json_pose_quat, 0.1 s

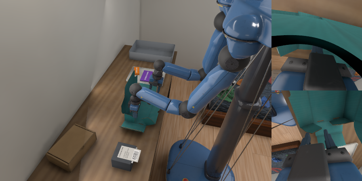R 432 -136 113, 8 0 -100, 100 1 8, 48. L 509 107 73, 1 0 -100, 0 -100 0, 0. Base. Camera 277 969 1004, 20 -75 -63, -96 -26 1
{"right": {"position": [0.432, -0.136, 0.113], "rotation": [0.028, 0.704, 0.709, 0.031], "gripper": 0.048}, "left": {"position": [0.509, 0.107, 0.073], "rotation": [0.001, 1.000, 0.002, 0.003], "gripper": 0.000}, "base": [0.000, 0.000, 0.000]}

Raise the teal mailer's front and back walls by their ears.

{"right": {"position": [0.433, -0.134, 0.097], "rotation": [0.028, 0.716, 0.697, 0.030]}, "left": {"position": [0.509, 0.107, 0.071], "rotation": [0.001, 1.000, 0.002, 0.001]}}
